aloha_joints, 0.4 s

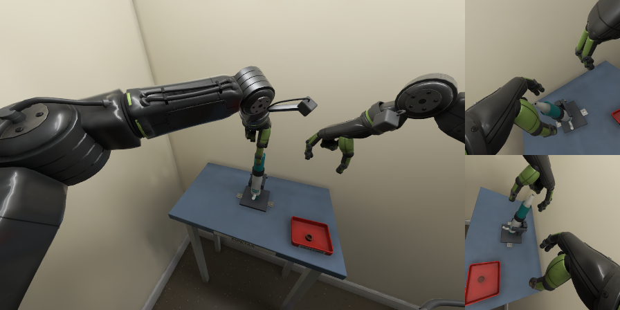R joints 2 99 24 115 106 -73 6, 391 -357 219, -1 0 -100, 91 41 -1, 70, tips 15 4 124, 24 89 125, 7 90 125, -10 40 66, -21 39 60. L joints 114 -7 -89 72 85 -71 55, 472 -198 225, -1 -3 -100, -86 50 -1, 80, tips 15 1 124, 23 -94 125, 5 -94 125, -10 -40 61, -22 -39 56. Torso joints 298. Base. Camera 108 -24 485, 80 -19 -57, -23 -97 0
[1.994, -0.123, -1.549, 1.265, 1.476, -1.237, 0.959, 0.83, 0.015, 0.001, 0.124, 0.023, -0.094, 0.125, 0.005, -0.094, 0.125, -0.010, -0.040, 0.061, -0.022, -0.039, 0.056, 0.043, 1.724, 0.416, 2.008, 1.857, -1.275, 0.098, 0.73, 0.015, 0.004, 0.124, 0.024, 0.089, 0.125, 0.007, 0.090, 0.125, -0.010, 0.040, 0.066, -0.021, 0.039, 0.060, 0.298, 0.000, 0.000, 0.000]

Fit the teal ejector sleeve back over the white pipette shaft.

[2.084, -0.095, -1.472, 1.187, 1.571, -1.325, 0.849, 0.83, 0.015, 0.001, 0.124, 0.023, -0.094, 0.125, 0.005, -0.094, 0.126, -0.010, -0.040, 0.065, -0.022, -0.039, 0.059, 0.040, 1.727, 0.416, 2.009, 1.857, -1.272, 0.100, 0.73, 0.015, 0.004, 0.124, 0.024, 0.089, 0.126, 0.007, 0.090, 0.125, -0.010, 0.040, 0.066, -0.021, 0.039, 0.060, 0.299, 0.000, 0.000, 0.000]
